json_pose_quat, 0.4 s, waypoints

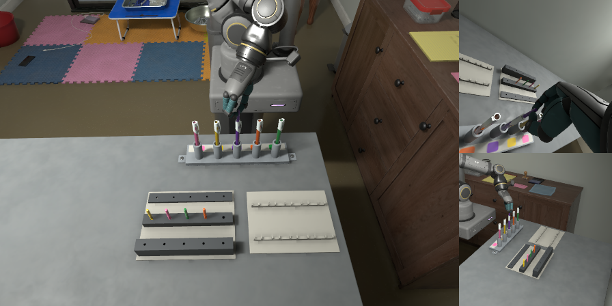R 382 -22 158, 10 -7 -99, 76 -64 12, 0, tips 14 30 90, 16 45 92, 5 36 59. Base. Camera 839 -30 602, -62 -1 -79, 0 100 -2
{"arm": {"position": [0.382, -0.022, 0.158], "rotation": [0.051, 0.904, 0.424, 0.031], "gripper": 0.000, "thumb": [0.014, 0.030, 0.090], "index": [0.016, 0.045, 0.092], "middle": [0.005, 0.036, 0.059]}, "base": [0.000, 0.000, 0.000]}

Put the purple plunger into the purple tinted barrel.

{"arm": {"position": [0.382, -0.022, 0.139], "thumb": [0.014, 0.032, 0.089], "index": [0.016, 0.043, 0.091]}}
